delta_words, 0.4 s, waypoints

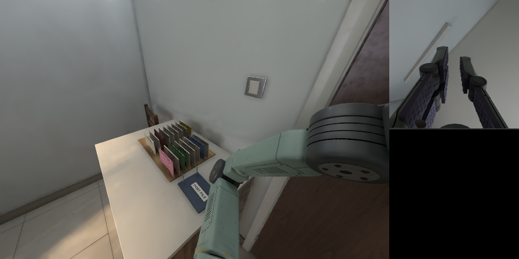R 249 -77 -44, 31 -67 -67, 19 -65 74, 14. Base. Camera 552, 0 50 86, 100 0 0

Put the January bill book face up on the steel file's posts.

R left 82 up 39 away 84 tipnear 20 cw 10 tipright 16 B500500500
